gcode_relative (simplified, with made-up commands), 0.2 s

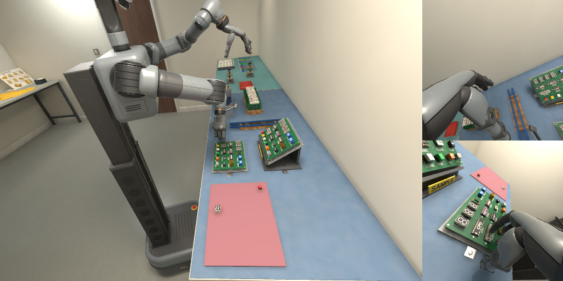R 418 26 896, 0 0 -100, -41 -91 0, 37, tips 17 9 124, 27 83 125, 6 44 75, -13 41 66. L 551 96 1322, 0 0 -100, -100 0 0, 96, tips 17 13 122, 29 -106 123, 6 -107 125, -18 -107 121. Base. Camera 221 -877 1509, 11 82 -56, 97 -22 -12

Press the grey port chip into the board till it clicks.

T1 G91 G1 X0.0 Y-0.5 Z-9.0 A0.0 B0.0 C0.0 S37.1
